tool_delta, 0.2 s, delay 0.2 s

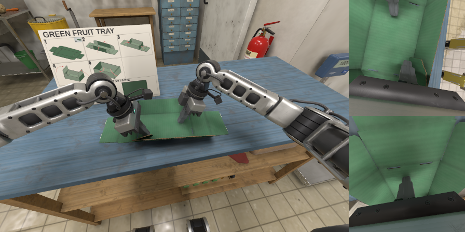R 26 396 356, -36 93 -11, 21 -3 -98, 0. L -100 386 284, 37 93 3, 9 0 -100, 0. Base. Head -7 47. Camera 412, 0 73 69, 100 0 0

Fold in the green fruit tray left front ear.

R505504512498501501500 L483473472502503502501
